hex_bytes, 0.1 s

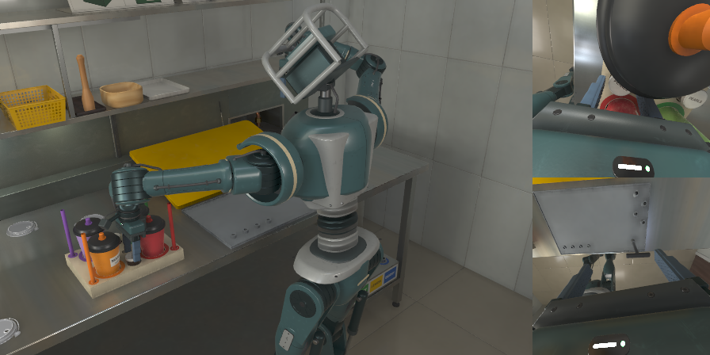R 91 467 1720, 0 100 0, 66 0 75, 110. L -427 828 1223, -6 100 -5, -63 0 78, 54. Base. Camera 902, -1 43 90, 100 2 0

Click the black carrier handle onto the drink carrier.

80080080080080080000080E801759800800800820800800800
